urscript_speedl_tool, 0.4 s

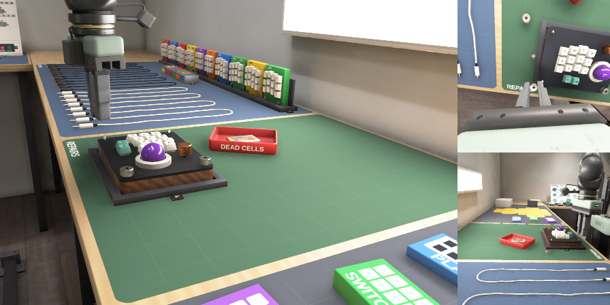R -206 163 644, 1 100 1, 64 0 -77, 15. Base. Camera 235, 1 34 94, 100 -3 0

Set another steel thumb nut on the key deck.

speedl(in_tool([-0.014, 0.048, -0.008, 0.00, 0.00, -0.97]), a=5)
rq_move(255)
set_base([0.000, 0.000, 0.000])
